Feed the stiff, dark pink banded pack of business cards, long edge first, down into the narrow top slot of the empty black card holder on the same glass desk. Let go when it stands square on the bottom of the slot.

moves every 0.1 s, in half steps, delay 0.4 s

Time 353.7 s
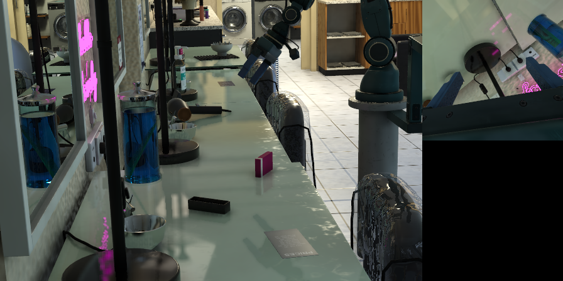C514 R523579771439579494467469411110

hold
R502504494494504498500
R507512483486512495492
R513524463473526488500
R521538444460540479480
R526548430450552472500
R528552424446558469487
R529554422449562468500
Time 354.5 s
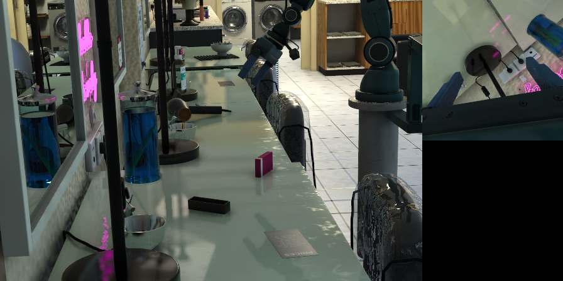C514 R524580770440580493464466413110

R526556424449564464488
R524558424453564462500
R520560425455564460491
R518562427459564458500
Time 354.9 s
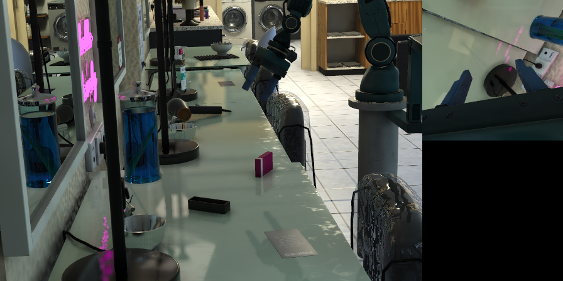C514 R529589756452586484431451447077

R516564429462566455500
R511564437466564455500
R505560446471558457500
R501550462479542468500
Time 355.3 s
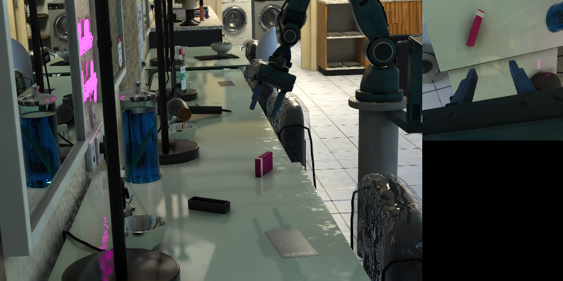C514 R533601742465590474407463496056

R498536474488524481500
R497522488495510494500
hold
hold
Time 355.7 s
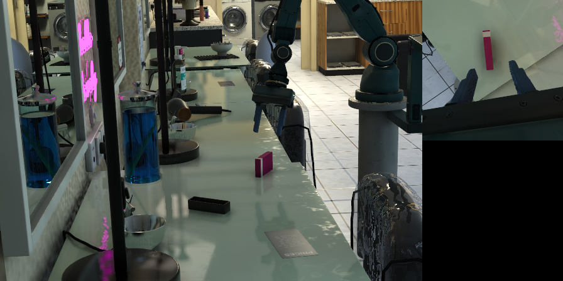C514 R535613730479592466408494539056

hold
R499510494500500500492
R495522488500500500485
R492538479
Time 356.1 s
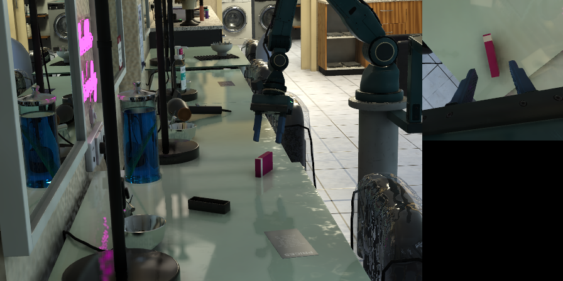C514 R534616727482591464411500546056

R488546477502500500482
R490548477
R490542479
R491532485
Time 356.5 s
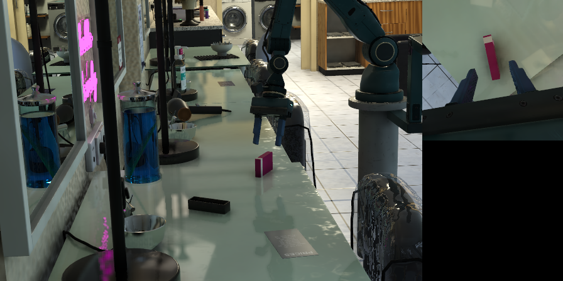C514 R534619726482591464411500546055

R493522489
R497512494
hold
hold
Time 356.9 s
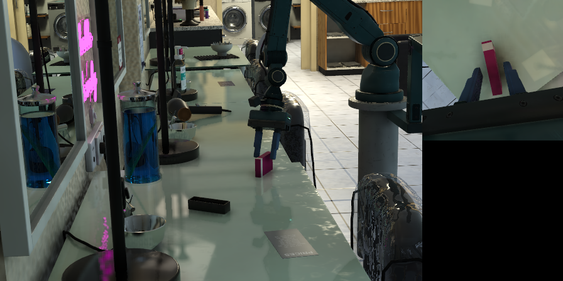C514 R532628722482592465411500546038

hold
R500500500500500500462
hold
hold
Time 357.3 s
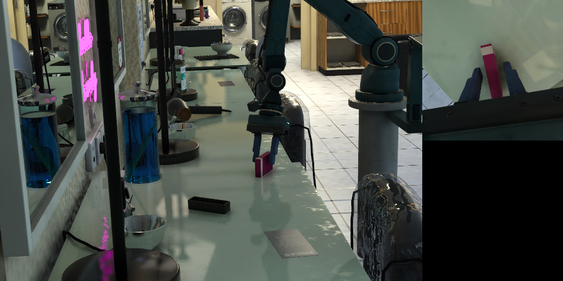C514 R531630721482592465411500546038

hold
hold
hold
hold
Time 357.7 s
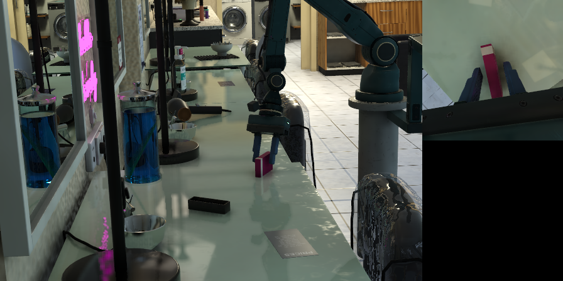C514 R531630721482592465411500546038

hold
hold
hold
R500482500
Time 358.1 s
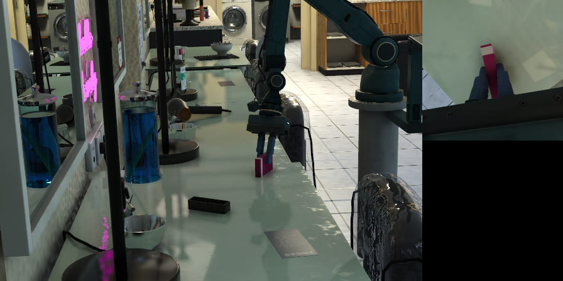C514 R531630721482592465411500546015

R500460500
R498434498
R495424490500504500500
R485436469502518496500
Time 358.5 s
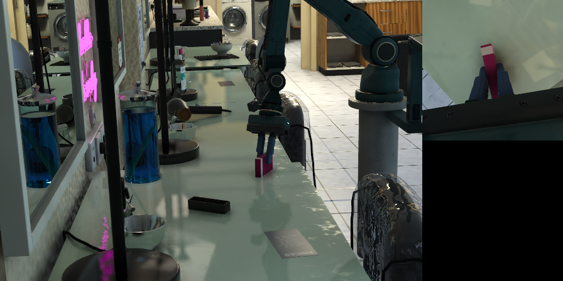C514 R531630721482592465411500546015

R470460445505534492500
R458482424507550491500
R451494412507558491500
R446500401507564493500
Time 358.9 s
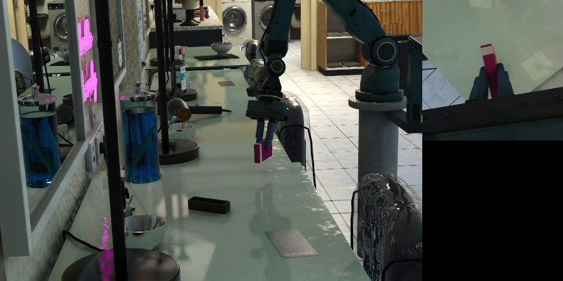C514 R530618719481592465412500547015

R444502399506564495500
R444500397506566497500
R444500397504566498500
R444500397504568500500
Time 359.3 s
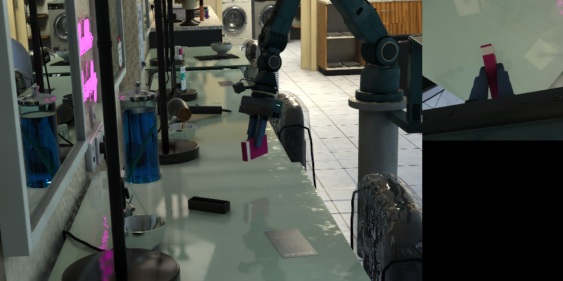C514 R522614705477594476432502573015

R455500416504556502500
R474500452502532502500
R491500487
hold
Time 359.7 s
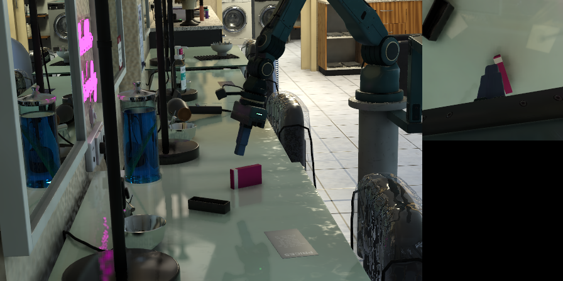C514 R513614688473596489463500593000

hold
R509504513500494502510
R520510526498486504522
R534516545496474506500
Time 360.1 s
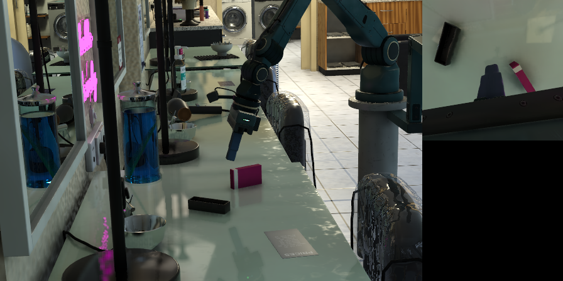C514 R507614677470596498488498599000

R543520558495466508536
R547520564495464510500
R547522562495464510505
R536524551495470510500
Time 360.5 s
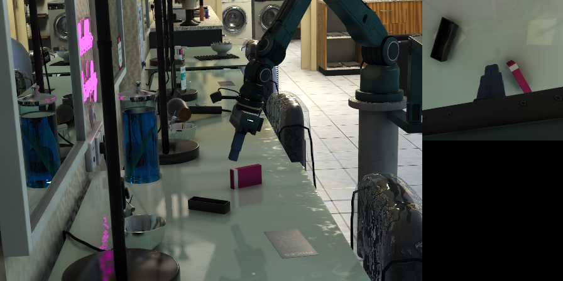C514 R509615680469595495482499598010

R523530536497478508496
R501538512498488504500
R486546499
R481540490500498500500
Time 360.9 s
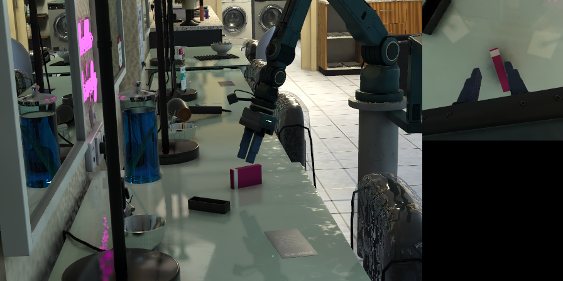C514 R518619692466593485459500591041

R487530493
R492514495
hold
hold
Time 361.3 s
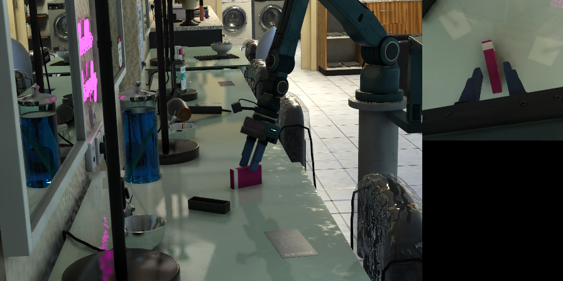C514 R518627694465591480452500588037

R500500500
hold
R500500500500500500463
hold
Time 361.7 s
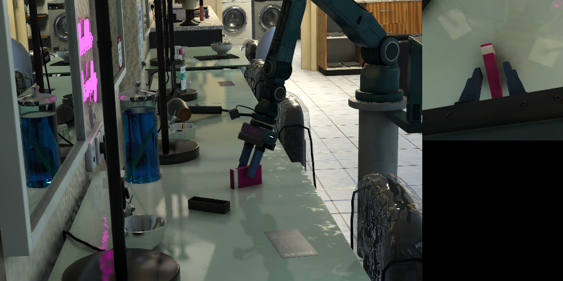C514 R517630693465591481452500588037

hold
hold
hold
hold
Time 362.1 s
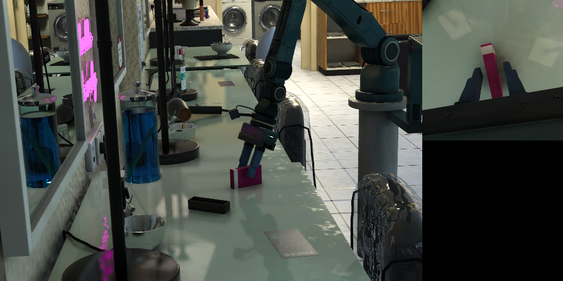C514 R517630693465591481452500588037

hold
hold
R500482500
R500460500
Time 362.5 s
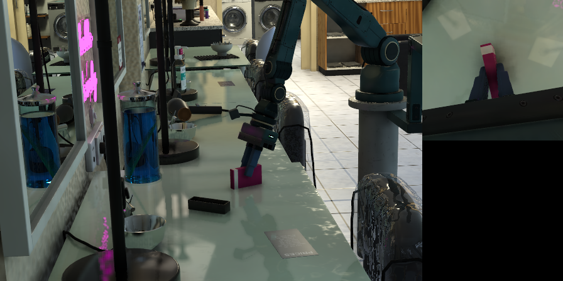C514 R517630693465591481452500588015

R496436496
R493428487500504498500
R479442464500522496500
R465464439502542494500
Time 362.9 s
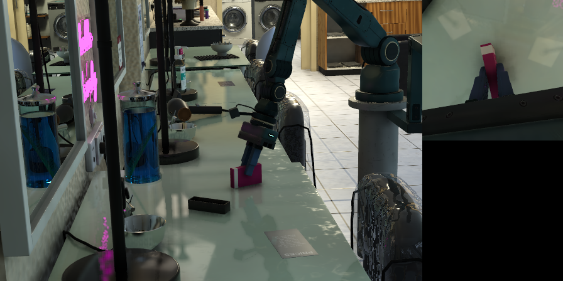C514 R517629693465592481452500588015

R453486414502556494500
R448496405502562496500
R448500403500562498500
R449500409500560500500
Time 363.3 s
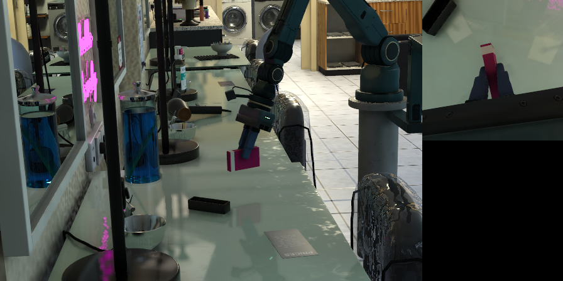C514 R515617691465592482456501590015

R455498418500554502500
R460500428502546504500
R463498433502542504500
R467502441502538504500
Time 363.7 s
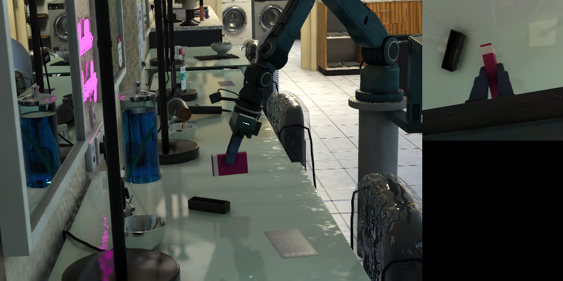C514 R505615674464593498494500600015

R472506451500532504500
R477512460499526506500
R481516464499522506500
R488522475500514504500
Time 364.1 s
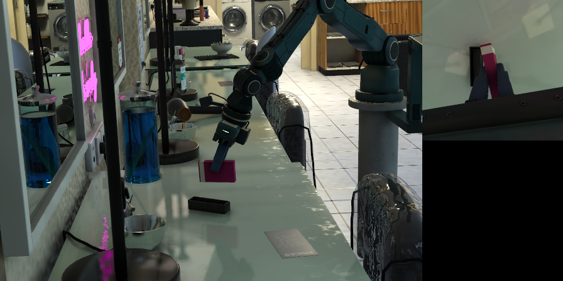C514 R497615658465593512530499595015

R493526487
R496516496500500500500
hold
hold
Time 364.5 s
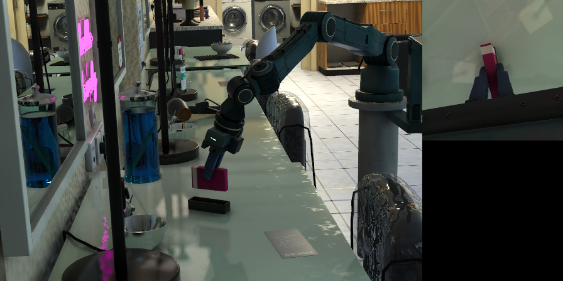C514 R493618650464592519546500589015

R500500500
hold
R500506500
R500516500
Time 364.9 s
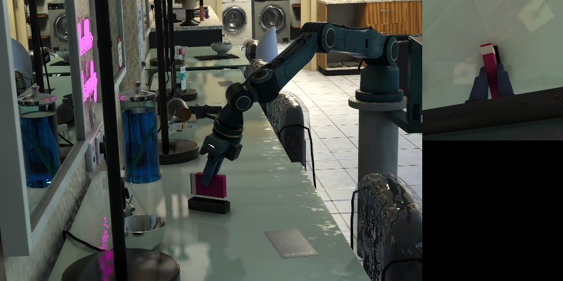C514 R492620649465592519547500588015

R500524502
R500528500
R500528500
R500526500
